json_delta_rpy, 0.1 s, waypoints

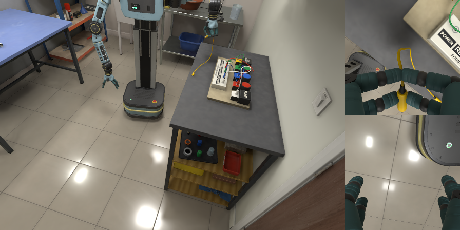R 203 -291 449, 0 0 -100, 0 100 0, 112, tips 19 -66 131, 19 66 131, -19 66 131, -19 -66 131. L 268 514 1034, -5 11 -99, 89 45 0, 0, tips 19 4 107, 19 -6 107, -19 -11 107, -19 11 108. Base. Camera 1633 246 1612, -70 4 -72, -4 99 9

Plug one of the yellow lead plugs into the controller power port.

{"right": {"position": {"x": -0.1, "y": -0.8, "z": -0.5}, "thumb": {"thumb_x": 0.0, "thumb_y": 0.1, "thumb_z": 0.0}, "index": {"index_x": 0.0, "index_y": -0.1, "index_z": 0.0}, "middle": {"middle_x": 0.0, "middle_y": -0.1, "middle_z": 0.0}, "ring": {"ring_x": 0.0, "ring_y": 0.1, "ring_z": 0.0}}, "left": {"position": {"x": 2.7, "y": 16.6, "z": -0.2}, "rotation": {"roll": 5.3, "pitch": 2.4, "yaw": -12.1}, "thumb": {"thumb_x": 0.0, "thumb_y": -9.8, "thumb_z": -9.4}, "index": {"index_x": 0.0, "index_y": 15.3, "index_z": -13.9}, "middle": {"middle_x": 0.0, "middle_y": 17.5, "middle_z": -14.7}, "ring": {"ring_x": 0.0, "ring_y": -17.6, "ring_z": -14.4}}, "base": {"forward": -0.4, "left": 0.0, "turn_left": 0.0}}
